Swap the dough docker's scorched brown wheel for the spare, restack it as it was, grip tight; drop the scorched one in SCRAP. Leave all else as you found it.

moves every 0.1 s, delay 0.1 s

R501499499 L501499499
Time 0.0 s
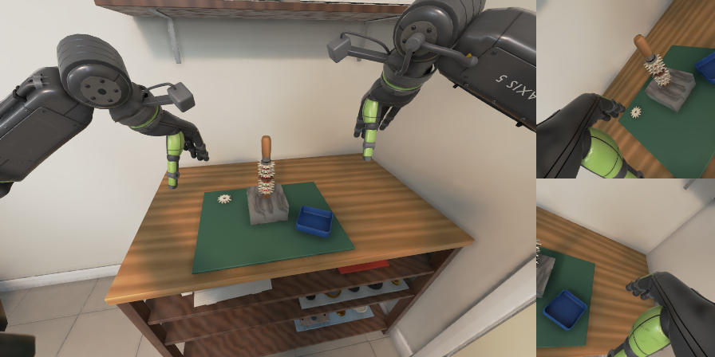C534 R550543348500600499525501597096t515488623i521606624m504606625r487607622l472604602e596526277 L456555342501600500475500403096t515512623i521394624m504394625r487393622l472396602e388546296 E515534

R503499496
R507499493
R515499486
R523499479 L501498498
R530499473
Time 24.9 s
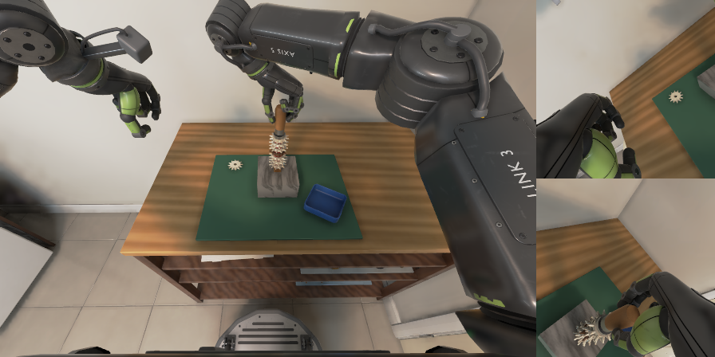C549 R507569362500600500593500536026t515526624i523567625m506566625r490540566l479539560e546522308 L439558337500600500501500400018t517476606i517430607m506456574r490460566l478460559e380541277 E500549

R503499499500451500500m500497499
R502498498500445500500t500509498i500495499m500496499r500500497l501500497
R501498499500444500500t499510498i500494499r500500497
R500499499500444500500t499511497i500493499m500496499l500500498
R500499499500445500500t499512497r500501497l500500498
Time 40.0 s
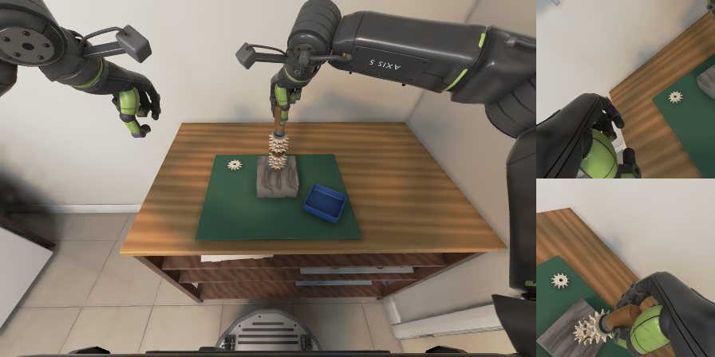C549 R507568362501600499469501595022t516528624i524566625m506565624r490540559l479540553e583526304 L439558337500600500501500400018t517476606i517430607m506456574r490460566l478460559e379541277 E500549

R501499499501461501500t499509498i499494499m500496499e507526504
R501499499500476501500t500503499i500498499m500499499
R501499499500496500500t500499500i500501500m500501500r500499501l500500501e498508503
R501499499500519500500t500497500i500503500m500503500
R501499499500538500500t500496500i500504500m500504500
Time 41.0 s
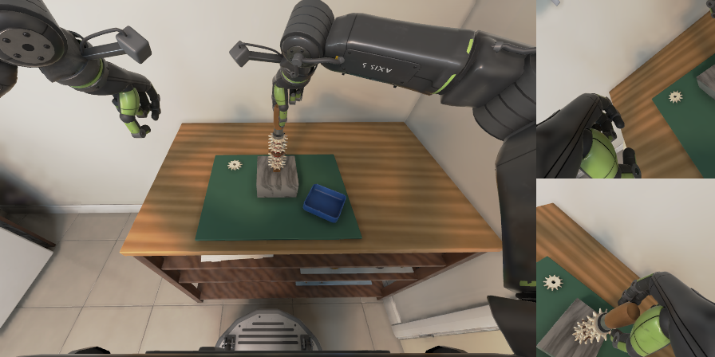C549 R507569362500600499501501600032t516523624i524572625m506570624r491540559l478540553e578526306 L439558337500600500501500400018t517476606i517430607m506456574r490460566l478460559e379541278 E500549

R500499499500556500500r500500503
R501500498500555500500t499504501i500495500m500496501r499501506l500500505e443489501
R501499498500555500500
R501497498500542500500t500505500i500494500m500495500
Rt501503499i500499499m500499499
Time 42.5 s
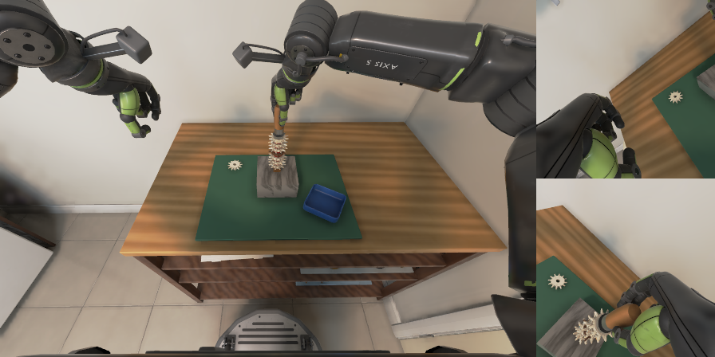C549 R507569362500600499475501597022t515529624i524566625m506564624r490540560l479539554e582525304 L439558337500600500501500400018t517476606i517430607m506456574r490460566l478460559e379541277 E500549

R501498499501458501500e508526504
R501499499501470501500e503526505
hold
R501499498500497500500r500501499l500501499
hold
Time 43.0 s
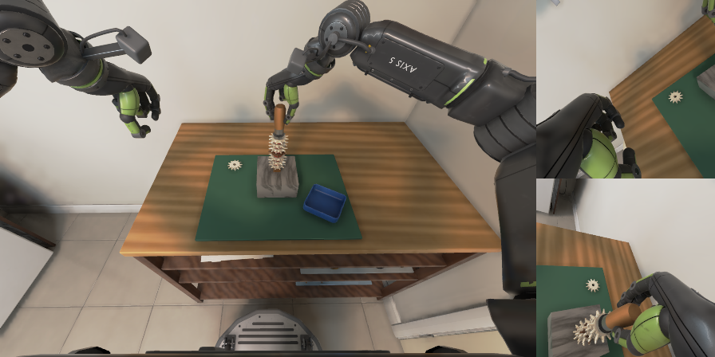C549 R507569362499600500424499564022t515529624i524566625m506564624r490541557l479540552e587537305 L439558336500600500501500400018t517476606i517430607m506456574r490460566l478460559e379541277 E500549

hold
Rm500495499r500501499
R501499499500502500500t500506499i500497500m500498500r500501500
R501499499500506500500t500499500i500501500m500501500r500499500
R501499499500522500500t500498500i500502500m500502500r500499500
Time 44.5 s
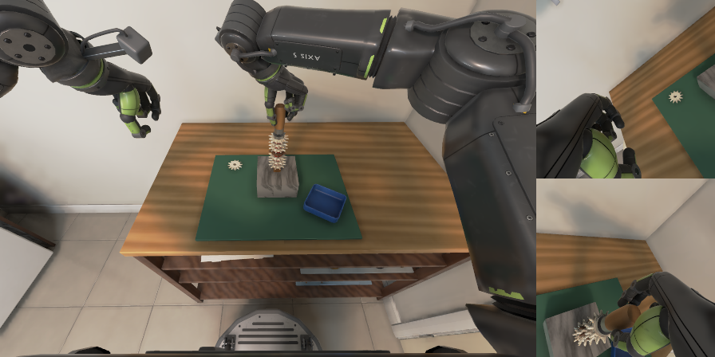C549 R507569362500600500583500556029t515525624i524569625m506568625r490540566l479539558e555521308 L439558337500600500501500400018t517476606i517430607m506456574r490460566l478460559e379541277 E500549

R501500498t501502500i499499500m500499500
R503500499500487500500t501508498i499497499m500497499r500501498l500500498
R503500499500461500500t501515497i499494498m500495498r500500497
R502498498500448500500t501514496m500494498l501500497
R502498498500445500500i499494498r500500497
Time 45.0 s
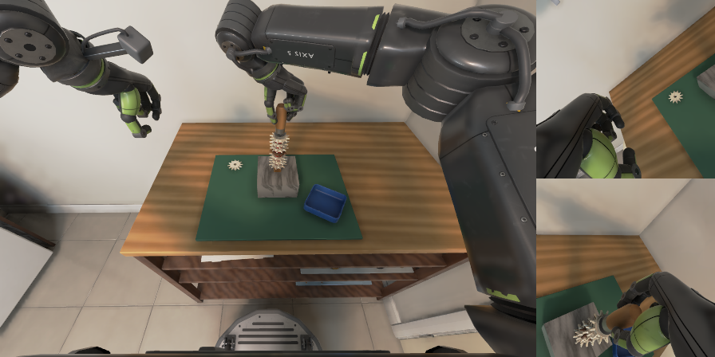C549 R507569362500600500575500566022t516528624i523566625m506565625r490540564l479539558e553520307 L439558336500600500501500400018t517476606i517430607m506456574r490460566l478460559e379541278 E500549

R501499498500444500500i499493498r500500497l501501498
R501498499500444500500t499512497r500500497l500500498
R501498499500444500500r500500497l500500498
R500498499500445500500
R501498499501449501500t498512497r500501497l500501498
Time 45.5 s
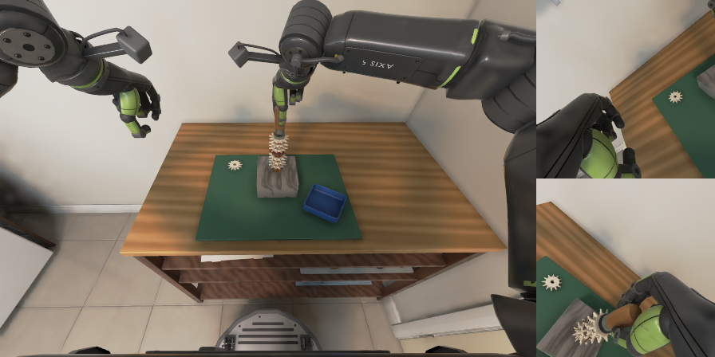C549 R507569362501600499482501598022t516528624i524566625m507565625r491540560l479540554e579523304 L439558337500600500501500400018t517476606i517430607m506456574r490460566l478460559e379541277 E500549

R501498499501455501500
R501498499500460501500t499511497i499494498l500500498e508528504
R501498499500473501500t500505499i500497499m500498499r499500500l500499500e501526506
R501499499500491501500t501500500i500501500m500501500r500499501l500500501
R501499499500514500500t500497500i500503500m500503500
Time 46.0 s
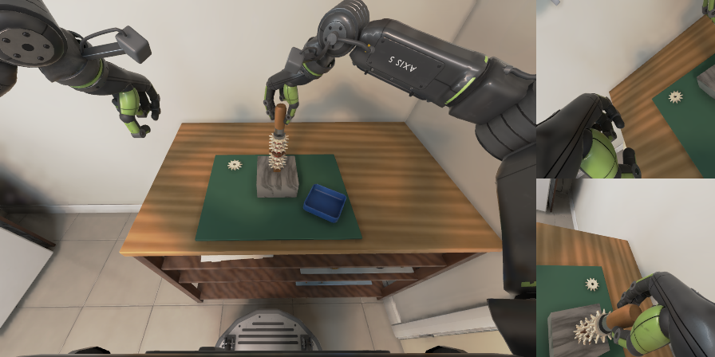C549 R507569362500600500425500566023t516528624i524566625m507565625r490541558l479540553e587536305 L439558336500600500501500400018t517476606i517430607m506456574r490460566l478460559e379541277 E500549

R501499498500535500500t500496500i500504500m500504500
R500499498500546500500i500503500
R500499499500551500500
R500499500500553500500t500499500m500502500r500500501
R500498500500554500500t500499500l500500501
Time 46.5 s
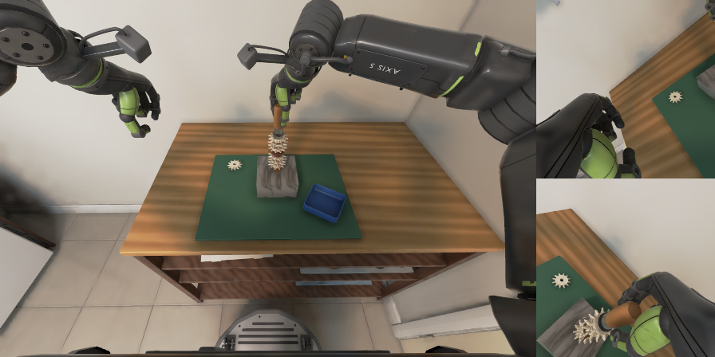C549 R507569362500600499487501599031t516524624i524571625m507570625r491540559l479540553e582528305 L439558337500600500501500400018t517476606i517430607m506456574r490460566l478460559e379541278 E500549

R500499499500555500500r500500503l500500502
R501499499500556500500t499499500i500501500r500500503l500500503
R501499498500556500500t499504500i500497500m500496500r499500506l501499505e443490502
R501499498500556500500e441491498
R500498498500546500500t500504500m500496500e451505500
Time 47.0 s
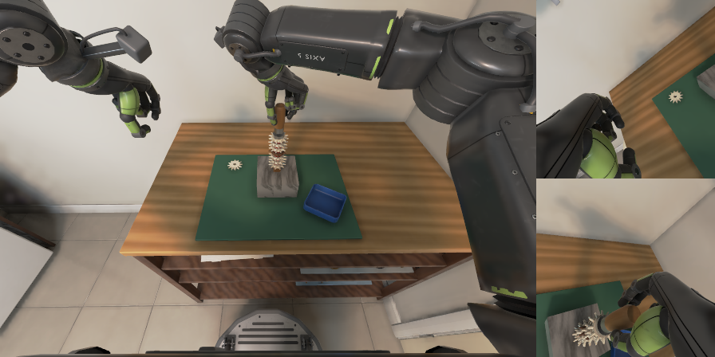C549 R507569362500600500579500561030t515524624i524569625m507569625r490540564l479540558e557521308 L439558337500600500501500400018t517476606i517430607m506456574r490460566l478460559e379541277 E500549

R500499498500523500500t501499500i500497500m500496500
R502501499500496500500i500497500
R503499499500469500500t500501500i500501500m500501500
R503499499500451500500t500508499i500499500m500499500r500501499l500500499
R502498498500445500500t501514497i499497499m499496498r500500497l500500497
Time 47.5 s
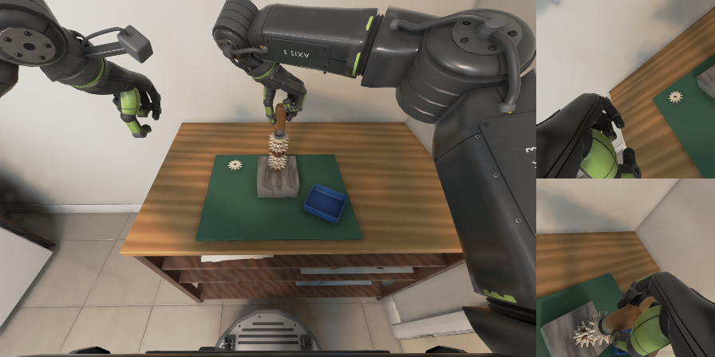C549 R507569362500600500579500561026t515525624i524567625m507566625r490540566l479539559e551521307 L439558336500600500501500400018t517476606i517430607m506456574r490460566l478460559e380541278 E500549

R501499498500445500500t501515496i499495499m499494498
R500499499500445500500r500500497l501500497
R500499500500445500500i499493498m500494498r500500497
R501498499500445501500t499512497l501501498
R501498499500448501500r500500497l500500498
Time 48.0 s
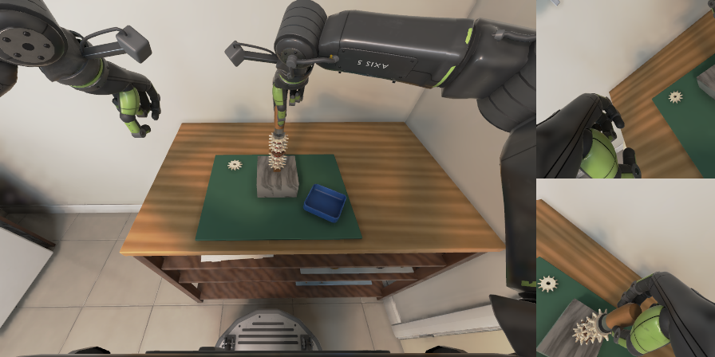C549 R507569362501600500488501599022t516529624i523567625m506564624r490540561l479540555e578523305 L439558337500600500501500400018t517476606i517430607m506456574r490460566l478460559e379541277 E500549

R501498499500454501500
R501498499500458501500r500501497l500500498
R501498499501467501500e504527505
R501499499501484501500
R501499499500496500500r500501499l500501499
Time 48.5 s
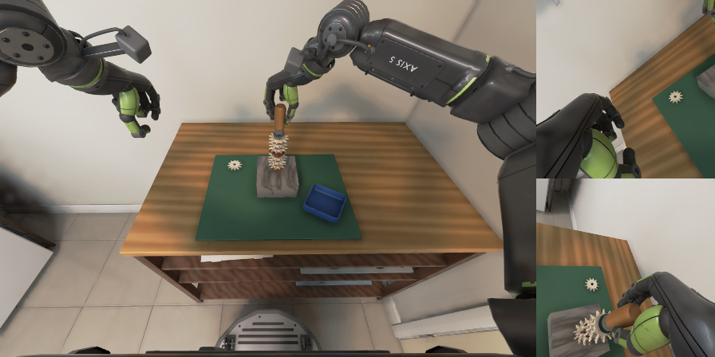C549 R507569362500600500424499565022t516528624i523566625m506564624r490540558l479540553e587535305 L439558336500600500501500400018t517476606i517430607m506456574r490460566l478460559e379541277 E500549

hold
hold
R501499499500501500500t499507498i500496499m500497499
R501498499500506500500t500501500i500499500m500499500
R501499499500523500500t500498500i500502500m500502500
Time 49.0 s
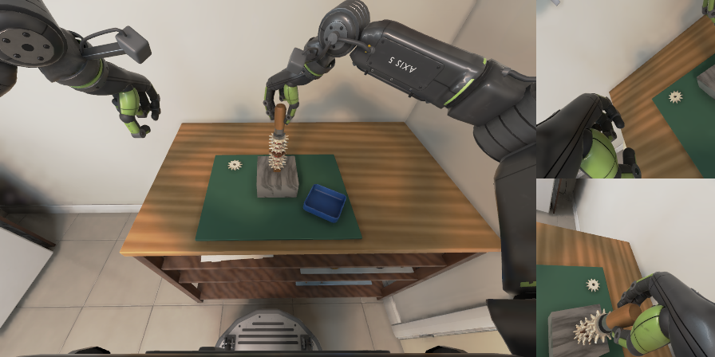C549 R507569362500600500425500566022t515528624i524567625m506564625r490541557l478541552e587537305 L439558336500600500501500400018t517476606i517430607m506456574r490460566l478460559e379541277 E500549

R501499499500539500500t500496500i500504500m500504500
R500499498500548500500i500504500m500504500
R500499498500551500500
R500499499500553500500t500498500m500502500r500500502l500500502
R500499500500555500500i500499500m500502500r500499504l501498503
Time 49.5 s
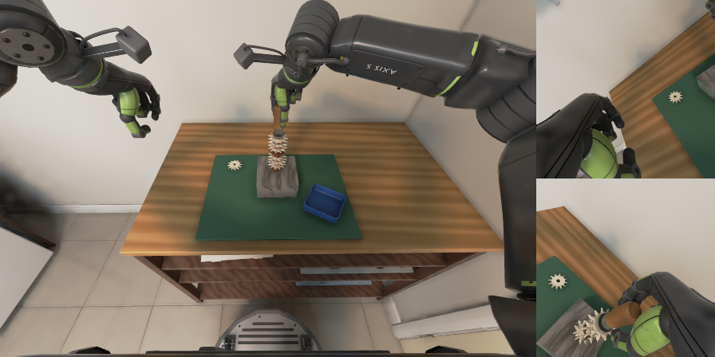C549 R507569362500600500493500600031t515524624i524571625m506569625r490541557l478541552e581528305 L439558337500600500501500400018t517476606i517430607m506456574r490460566l478460559e379541278 E500549

R500499500500556500500t500498500i500500501m500502500l501498503
R501499499500556500500t500501500m500500501r500500506l500499505
R501499498500555500500t500505500i500495500m500496500r500500506l500500505e443488499
R501499498500555500500i500493499
R501497498500540500500t500499500m500495500
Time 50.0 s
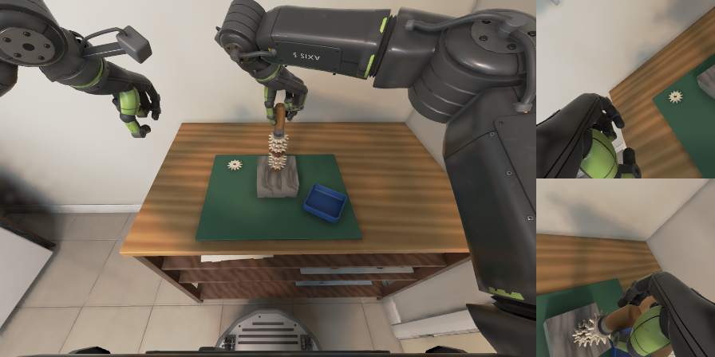C549 R507568363500600500582500557029t514524624i524568626m506568625r490540565l478539559e555521308 L439558337500600500501500400018t517476606i517430607m506456574r490460566l478460559e379541277 E500549

Rt501503500i500499500m501500500r499500500
R502500499500487500500t501508498i499498499m500498499r500500497l500500498
R502500499500462500500t502514497i499495499m500496498l501500497
R502499498500449500500t501512497i499494498r500500497e551495498
R502498498500445500500t500512497i499492498m500495498r500500497l501501497
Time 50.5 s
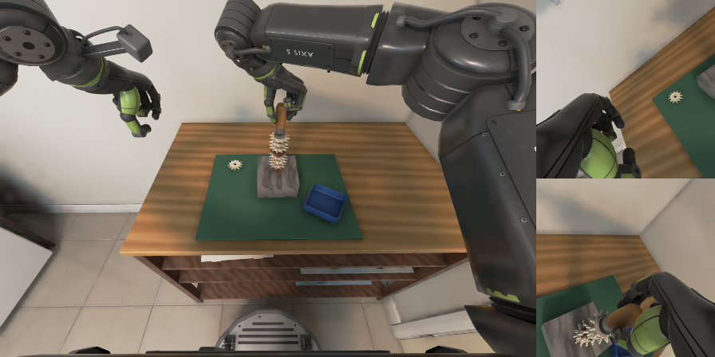C549 R507569362500600500576500566023t516528624i523566625m506565624r490540564l479539557e553520307 L439558336500600500501500400018t517476606i517430607m506456574r490460566l478460559e380541278 E500549

R501499499500444500500r500500497
R501499499500444500500t499512497m500495499r500500497l500500498
R501498499500444501500r500500497l500500498
R501499499500445501500
R501499499501449501500r500501498l500501498
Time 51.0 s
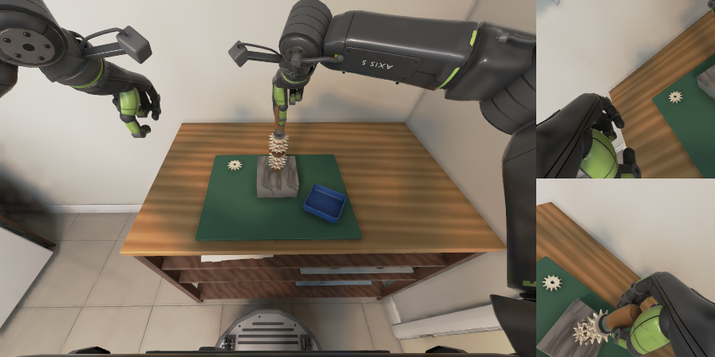C549 R507569362500600499482501598022t516528624i523565625m506564625r490540559l479540554e579524305 L439558337500600500501500400018t517476606i517430607m506456574r490460566l478460559e379541277 E500549

R501499499501455501500
R501499499500459500500e506524504
R501499499500472500500t499512497r499501499l500501499e501523505
R501499499500488501500
hold
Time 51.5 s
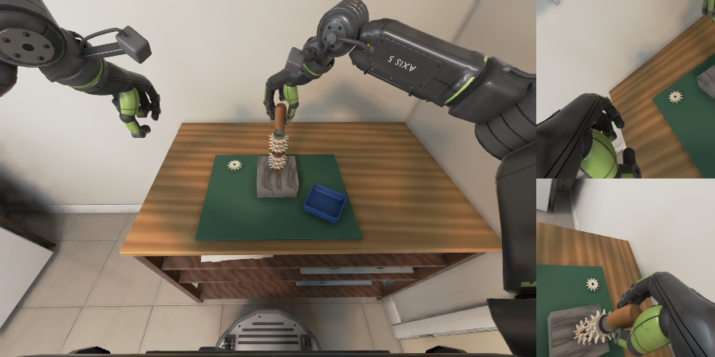C549 R507569362500600500424500565022t515528624i523565625m506565625r490541557l478541552e587536305 L439558337500600500501500400018t517476606i517430607m506456574r490460566l478460559e379541277 E500549

Rt499512497r500501499
Rt499511497i500493498m500496498
R501499499500501500500t500505499i500497499m500498499
R501499499500503500500t500499500i500501500m500501500r500499501
R501499499500517500500t500497500i499503500m500502500
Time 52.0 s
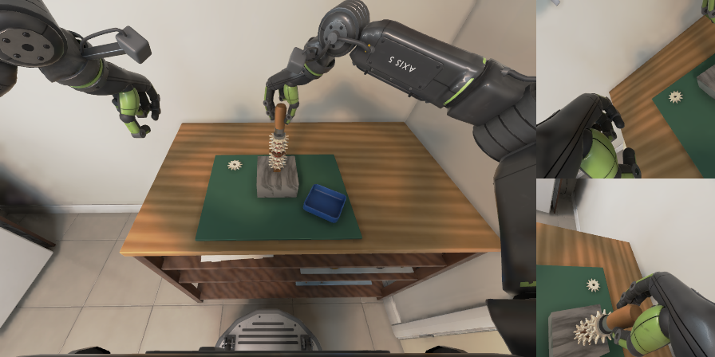C549 R507569362500600500424500565023t515527624i524566625m506565625r490542556l478542551e587536305 L439558336500600500501500400018t517476606i517430607m506456574r490460566l478460559e379541277 E500549

R501499498500535500500t500496500i499505500m500504500
R501498498500546500500t501496500m500504500
R500498499500551500500i500502500
R500499499500553500500
R500499499500554500500m500501500r500500502l500499501
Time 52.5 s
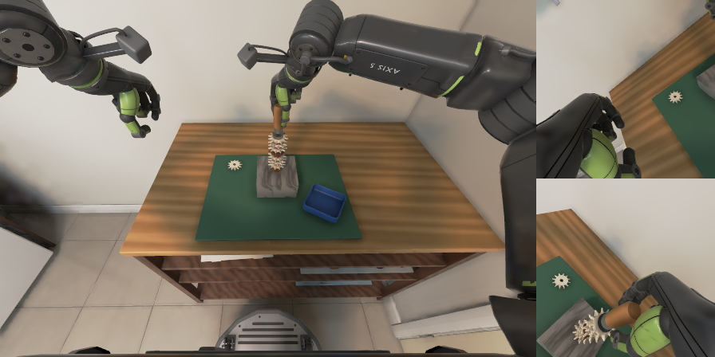C549 R507569362500600500487500599033t515522624i523571625m506570625r490541557l478542551e582528305 L439558337500600500501500400018t517476606i517430607m506456574r490460566l478460559e379541277 E500549

R500499499500555500500m500501500r500499504l500500503
R500499499500556500500i500501500l500498505
R500499498500556500500t500509500i501492500m500496500r500500507l501498507e443491502
R501499498500556500500t500510500i501491500m500491500e441491498
R501498498500547500500t500504499i500499500m500499500r500500503e451505500
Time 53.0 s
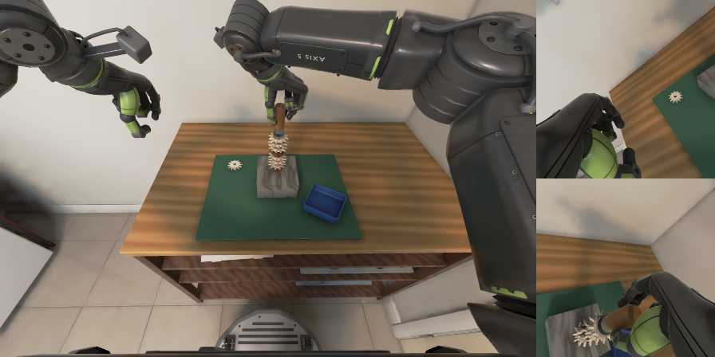C549 R507569362500600500579500561027t515526624i524567625m506569625r490540564l479539558e557521308 L439558337500600500501500400018t517476606i517430607m506456574r490460566l478460559e379541277 E500549

R501498499500525500500t502510497i499499499m500498499r500500498l500500498
Rt503517494i498494497m500496497r500500497
Rt503517494i498491497m500493497r500500497l501500497
R502499498500500500500t504519494i498488497m500492497r500500497l501501497
Rr500500497
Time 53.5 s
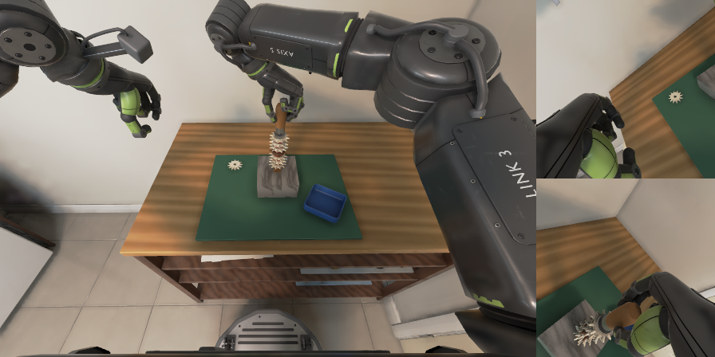C549 R507569362500600500595500533021t514529623i523567625m506564623r490540562l479539556e545522308 L439558337500600500501500400018t517476606i517430607m506456574r490460566l478460559e379541278 E500549

Rm499493498r500500497l500500498
R501499499500492500500t503514497i499491498m499496500r500501497l500500498
R502499500500475500500t503512497i499492498m500497500l500501498e522487496
R502499499500460500500t502512497r500501498l500501498
R502500499500454500500t502515495i499491497m500496498r500501498l500501498
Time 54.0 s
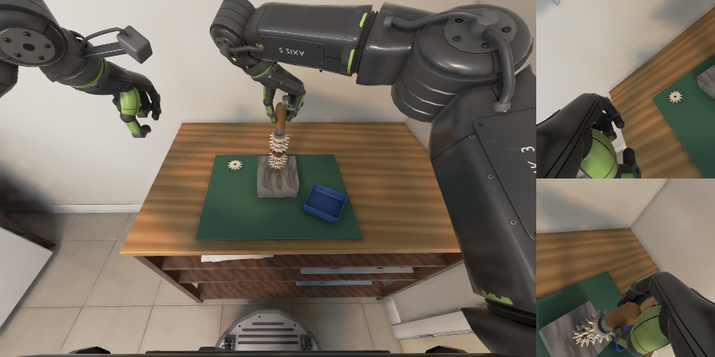C549 R507568362500600500584500555021t515529624i523567625m506564624r490541558l479541553e549520307 L439558337500600500501500400018t517476606i517430607m506456574r490460566l478460559e379541278 E500549

R501500499500453501500t501514496
R501499499500453501500t501515496r499501499l500501499e545507497
R501499499500453500500t501517495i499489497m500496498r499501499
R501499499500454500500t501519494i499488497m500495498
R501499499500454500500
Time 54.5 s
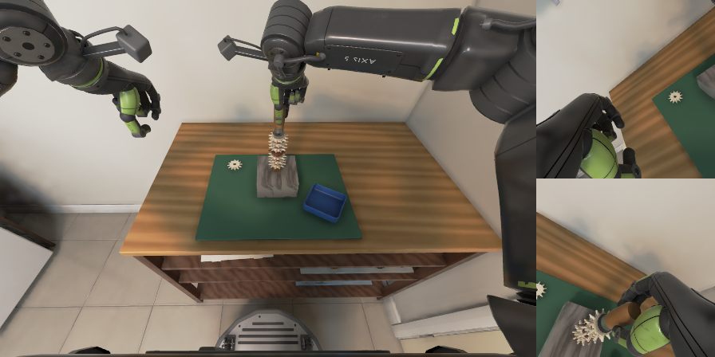C549 R507568362500600500511500599020t516530624i524567625m506563624r490542556l478542551e573520305 L439558337500600500501500400018t517476606i517430607m506456574r490460566l478460559e379541278 E500549

R501499499500453500500t501520494i498487497m500493498r500501500
R501499499500456500500
R501499499501465501500
R501500499500472501500
R501499499500474500500t502517495i498487496m500494498e502522505
